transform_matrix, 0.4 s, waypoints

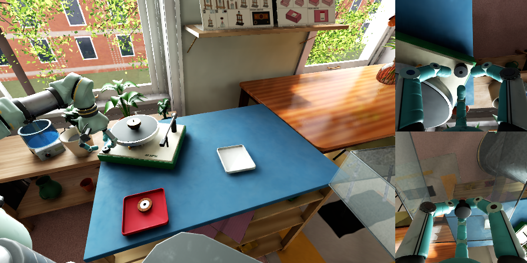R 398 -332 302, 0 0 -100, 0 100 0, 15, tips 0 -13 144, 14 10 144, -13 10 145. L 411 569 71, 0 0 -100, -90 43 0, 40, tips 0 28 133, 24 -14 132, -24 -14 132. Base. Head 24 38. Camera 104 35 533, 72 32 -62, 41 -91 0
right matrix: -1.000 0.003 0.000 0.398 0.003 1.000 -0.004 -0.332 0.000 -0.004 -1.000 0.302; gripper: 0.015; thumb: 0.000 -0.013 0.144; index: 0.014 0.010 0.144; middle: -0.013 0.010 0.145
left matrix: -0.429 -0.903 0.003 0.411 -0.903 0.429 -0.004 0.569 0.002 -0.004 -1.000 0.071; gripper: 0.040; thumb: 0.000 0.028 0.133; index: 0.024 -0.014 0.132; middle: -0.024 -0.014 0.132
base: 0.000 0.000 0.000
head: 0.418 0.664

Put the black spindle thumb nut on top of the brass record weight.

right matrix: -1.000 0.003 0.000 0.398 0.003 1.000 -0.002 -0.332 0.000 -0.002 -1.000 0.304; gripper: 0.042; thumb: 0.003 0.016 0.124; index: -0.033 -0.015 0.083; middle: 0.032 -0.014 0.091
left matrix: -0.437 -0.900 0.002 0.410 -0.899 0.437 -0.004 0.568 0.003 -0.004 -1.000 0.051; middle: -0.024 -0.013 0.133
